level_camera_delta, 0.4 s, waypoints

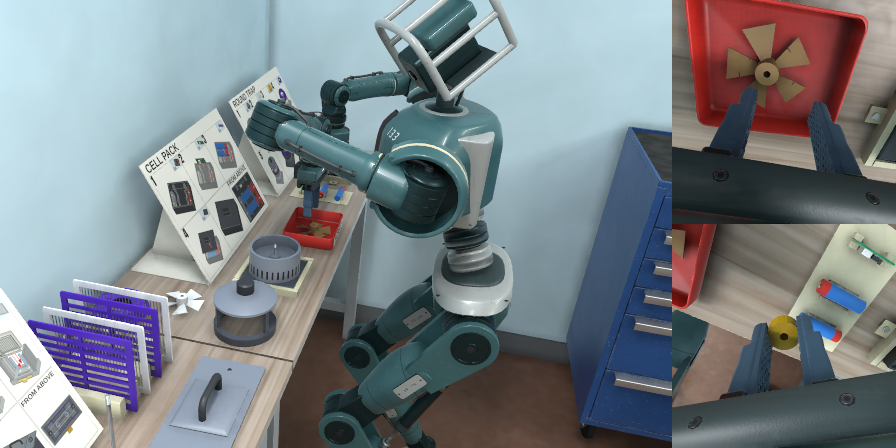R 31 688 1638, 0 100 0, -46 0 89, 22. L -12 724 1458, 0 100 0, -27 0 -96, 44. Base. Camera 807, 3 47 88, 100 -7 0

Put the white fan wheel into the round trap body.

R500500500500500500478 L406467383500513500518 B500500500
